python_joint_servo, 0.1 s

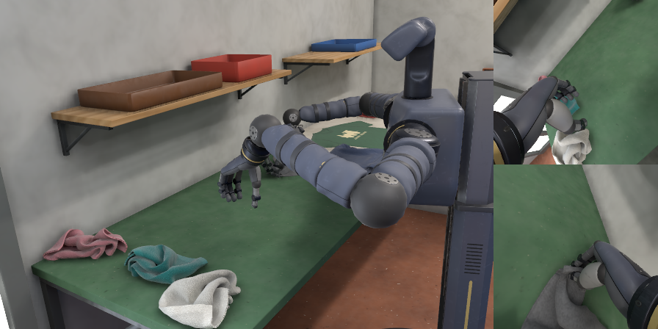R joints 67 73 -75 93 97 -50 -23, 544 -382 25, -2 -1 -100, 80 60 -3, 0, tips 15 39 124, 22 52 126, 5 50 126, -13 47 121, -28 49 109. L joints 101 80 -85 121 96 -66 7, 460 288 193, 0 0 -100, -82 58 0, 52, tips 15 -13 124, 21 -80 125, 4 -80 125, -13 -81 122, -27 -83 109. Torso joints 604. Base. Camera 149 1322 647, 27 -91 -32, -96 -26 -5
right.servo_j([1.172, 1.278, -1.310, 1.621, 1.685, -0.871, -0.407])
right.gripper.move(0.000)
right.move_thumb(0.015, 0.039, 0.124)
right.move_index(0.022, 0.052, 0.126)
right.move_middle(0.005, 0.050, 0.126)
right.move_ring(-0.013, 0.047, 0.121)
right.move_little(-0.028, 0.049, 0.109)
left.servo_j([1.755, 1.402, -1.477, 2.105, 1.670, -1.147, 0.115])
left.gripper.move(0.052)
left.move_thumb(0.015, -0.013, 0.124)
left.move_index(0.021, -0.080, 0.125)
left.move_middle(0.004, -0.080, 0.125)
left.move_ring(-0.013, -0.081, 0.122)
left.move_little(-0.027, -0.083, 0.109)
torso.move(0.604)
base.move(0.000, 0.000, 0.000)

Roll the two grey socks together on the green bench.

right.servo_j([1.201, 1.281, -1.292, 1.643, 1.674, -0.912, -0.373])
right.move_thumb(0.021, 0.081, 0.098)
right.move_index(0.018, 0.024, 0.111)
right.move_middle(0.005, 0.036, 0.118)
left.move_thumb(0.015, -0.014, 0.124)
left.move_middle(0.004, -0.079, 0.125)
